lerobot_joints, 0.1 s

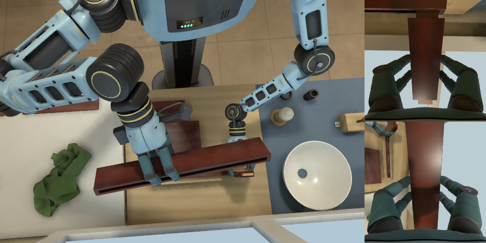R joints 87 63 -53 134 -105 94 -115, 458 -190 1357, 67 11 -73, 74 -3 67, 50, tips 19 -33 130, 19 33 131, -19 31 131, -19 -32 131. L joints 46 23 -107 79 -49 -64 35, 546 49 954, 97 -20 -17, 20 98 -1, 50, tips 19 33 130, 19 -33 131, -19 -32 131, -19 33 131. Torso joints 881. Base. Camera 465 -155 1854, -17 5 -98, 26 97 0
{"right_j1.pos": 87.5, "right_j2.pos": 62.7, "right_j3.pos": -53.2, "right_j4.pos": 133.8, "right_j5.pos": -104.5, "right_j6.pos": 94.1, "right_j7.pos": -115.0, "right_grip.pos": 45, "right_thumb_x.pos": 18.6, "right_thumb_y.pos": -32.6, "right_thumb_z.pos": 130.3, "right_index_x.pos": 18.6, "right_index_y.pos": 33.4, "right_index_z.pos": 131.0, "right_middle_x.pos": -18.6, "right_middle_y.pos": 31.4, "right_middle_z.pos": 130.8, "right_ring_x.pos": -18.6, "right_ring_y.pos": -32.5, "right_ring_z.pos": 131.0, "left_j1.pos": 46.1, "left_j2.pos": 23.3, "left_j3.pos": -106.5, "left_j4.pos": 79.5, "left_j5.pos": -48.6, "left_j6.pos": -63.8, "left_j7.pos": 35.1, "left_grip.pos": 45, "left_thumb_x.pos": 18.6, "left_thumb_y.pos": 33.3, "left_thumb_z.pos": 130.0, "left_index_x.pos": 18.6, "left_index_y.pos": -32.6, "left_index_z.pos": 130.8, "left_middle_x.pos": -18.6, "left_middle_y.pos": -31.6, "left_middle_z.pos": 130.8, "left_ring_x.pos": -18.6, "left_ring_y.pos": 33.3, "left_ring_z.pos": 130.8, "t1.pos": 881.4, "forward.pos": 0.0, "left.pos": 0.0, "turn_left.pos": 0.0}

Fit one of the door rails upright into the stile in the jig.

{"right_j1.pos": 87.5, "right_j2.pos": 62.8, "right_j3.pos": -53.1, "right_j4.pos": 133.9, "right_j5.pos": -104.4, "right_j6.pos": 94.1, "right_j7.pos": -114.9, "right_grip.pos": 31, "right_thumb_x.pos": 18.6, "right_thumb_y.pos": 0.3, "right_thumb_z.pos": 117.9, "right_index_x.pos": 18.6, "right_index_y.pos": -16.3, "right_index_z.pos": 106.3, "right_middle_x.pos": -18.6, "right_middle_y.pos": -16.6, "right_middle_z.pos": 105.4, "right_ring_x.pos": -18.6, "right_ring_y.pos": 16.8, "right_ring_z.pos": 105.4, "left_j1.pos": 45.5, "left_j2.pos": 22.5, "left_j3.pos": -106.7, "left_j4.pos": 77.7, "left_j5.pos": -49.2, "left_j6.pos": -63.5, "left_j7.pos": 36.2, "left_grip.pos": 31, "left_thumb_x.pos": 18.6, "left_thumb_y.pos": 1.2, "left_thumb_z.pos": 119.0, "left_index_x.pos": 18.6, "left_index_y.pos": 16.3, "left_index_z.pos": 104.8, "left_middle_x.pos": -18.6, "left_middle_y.pos": 16.0, "left_middle_z.pos": 106.2, "left_ring_x.pos": -18.6, "left_ring_y.pos": -15.4, "left_ring_z.pos": 106.8, "t1.pos": 881.5, "forward.pos": -0.1, "left.pos": 0.0, "turn_left.pos": 0.0}
